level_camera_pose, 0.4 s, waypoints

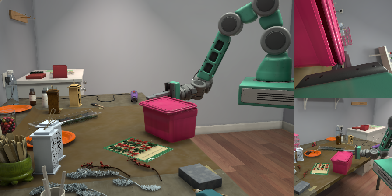R 9 240 1169, -83 7 -56, -5 -100 -4, 9. Camera 1109, 0 19 98, 100 1 0
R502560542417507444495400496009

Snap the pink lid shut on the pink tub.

R504560543417507444494400496000
